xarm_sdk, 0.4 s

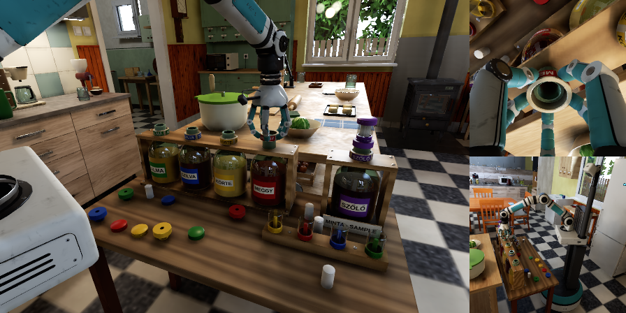R 717 52 243, 0 0 -100, 92 39 0, 50, tips 0 -31 145, 32 -9 146, 20 28 145, -19 27 145, -29 -9 145. Base. Camera 117 -390 491, 65 65 -40, 69 -72 -3
arm.set_servo_cartesian([716.9, 52.0, 243.0, 179.9, 0.3, 113.0])
arm.set_gripper_position(267)
arm.move_thumb(0.0, -31.3, 144.9)
arm.move_index(31.6, -9.2, 145.8)
arm.move_middle(20.1, 27.7, 145.3)
arm.move_ring(-19.5, 26.7, 145.2)
arm.move_little(-29.4, -9.4, 144.6)
base.move(0.0, 0.0, 0.0)

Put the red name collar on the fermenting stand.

arm.set_servo_cartesian([716.5, 51.6, 218.4, 179.9, 0.2, 113.0])
arm.set_gripper_position(189)
arm.move_thumb(0.0, 7.7, 117.9)
arm.move_index(-20.3, 3.9, 98.8)
arm.move_middle(-11.7, -16.0, 100.6)
arm.move_ring(13.2, -14.6, 101.2)
arm.move_little(17.6, 6.6, 103.6)
base.move(0.0, -0.1, 0.0)
